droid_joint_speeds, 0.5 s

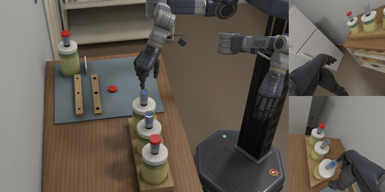R joints 29 94 -70 78 68 -81 35, 610 -109 1125, 0 0 -100, 98 21 0, 45, tips 15 5 124, 15 86 125, 6 44 75, -10 40 66, -21 39 59. L joints -59 80 57 138 -77 -98 -50, 355 237 1084, 0 0 -100, -94 -34 0, 96, tips 15 12 123, 21 -106 124, 4 -106 125, -13 -107 122, -28 -104 102. Torso joints 591. Base. Camera 1417 803 2158, -48 -56 -67, -76 65 0

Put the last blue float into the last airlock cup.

[0.00, 0.00, 0.00, 0.00, 0.00, 0.00, 0.00, 0.65, 0.000, 0.009, -0.001, 0.000, -0.001, -0.001, 0.001, 0.000, 0.000, 0.000, 0.000, 0.000, 0.000, 0.000, 0.000, 0.00, 0.00, 0.00, 0.00, 0.00, 0.00, 0.00, 0.00, 0.000, 0.000, 0.000, 0.000, 0.000, 0.000, 0.000, 0.000, 0.000, 0.000, 0.000, 0.000, 0.000, 0.000, 0.000, 0.000, 0.000, 0.000, 0.000]
